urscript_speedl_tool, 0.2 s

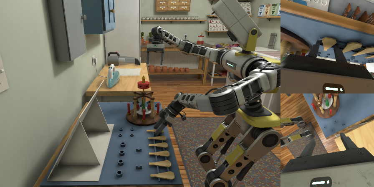R 95 265 1280, -8 94 -33, -97 0 25, 83. L 85 541 885, -57 82 -1, 1 0 -100, 46. Base. Camera 562, 0 35 94, 100 0 0

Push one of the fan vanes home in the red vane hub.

speedl(in_tool([0.000, 0.000, 0.000, 0.00, 0.00, 0.00]), a=5) # right
rq_move(63) # right
speedl(in_tool([0.000, -0.001, 0.001, 0.00, 0.00, 0.00]), a=5) # left
rq_move(240) # left
set_base([0.000, 0.000, 0.00])
